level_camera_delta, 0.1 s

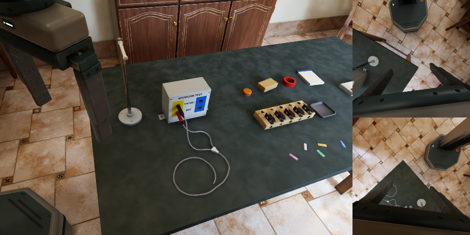R -155 258 247, 0 100 0, -86 0 51, 128. L -391 304 714, 0 100 0, -86 0 51, 128. Camera 583, 4 72 69, 100 -5 0

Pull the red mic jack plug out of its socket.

R500501500 L500501500
